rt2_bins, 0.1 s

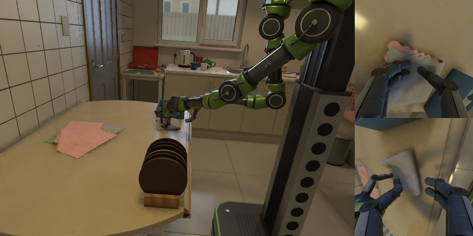R 495 -282 844, 58 7 -81, -80 -11 -59, 45, tips 0 -31 145, 12 31 146, -12 30 146. L 623 -247 804, 21 -34 -92, 49 -77 40, 13, tips 0 16 145, 12 -14 146, -12 -14 146. Base. Camera 494 1019 1342, 3 -93 -36, -100 -6 6

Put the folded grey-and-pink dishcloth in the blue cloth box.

0 128 128 128 128 128 128 165 128 128 128 128 128 128 128 128 128 128 128 128 128 128 128 225 128 128 128 128 128 128 128 128 128 127 128 128
